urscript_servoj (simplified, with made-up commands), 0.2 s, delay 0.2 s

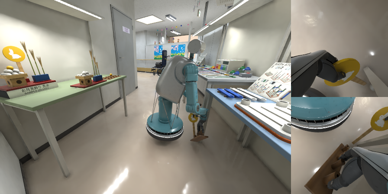R joints 32 16 -53 80 10 -77 -45, 376 -184 284, 3 -71 -70, -9 70 -71, 78, tips 15 4 125, 21 97 127, 4 96 126. L joints 23 24 -38 74 26 -57 127, 388 197 236, 6 -65 -75, 16 -74 65, 3, tips 16 -38 124, 22 -56 125, 4 -57 125. Torso joints 18. Base. Camera -20 -1166 1036, -18 91 -37, 98 18 -1
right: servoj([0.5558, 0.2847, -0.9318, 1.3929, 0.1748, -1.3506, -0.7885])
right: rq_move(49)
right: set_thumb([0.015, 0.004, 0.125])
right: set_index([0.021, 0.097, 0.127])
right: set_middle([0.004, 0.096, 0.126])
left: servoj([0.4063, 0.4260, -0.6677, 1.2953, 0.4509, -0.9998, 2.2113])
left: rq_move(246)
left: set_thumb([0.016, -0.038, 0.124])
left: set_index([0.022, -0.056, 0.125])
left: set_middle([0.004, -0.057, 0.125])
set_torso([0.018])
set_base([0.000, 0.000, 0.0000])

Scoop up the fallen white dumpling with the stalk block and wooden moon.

right: servoj([0.5954, 0.2378, -0.9333, 1.2798, 0.1841, -1.2969, -0.8130])
right: rq_move(87)
right: set_thumb([0.015, 0.018, 0.125])
right: set_index([0.020, 0.091, 0.128])
right: set_middle([0.005, 0.086, 0.126])
left: servoj([0.4706, 0.3692, -0.6755, 1.1546, 0.4837, -0.9477, 2.1451])
left: rq_move(255)
left: set_thumb([0.019, -0.058, 0.116])
left: set_index([0.020, -0.043, 0.119])
left: set_middle([0.005, -0.051, 0.122])
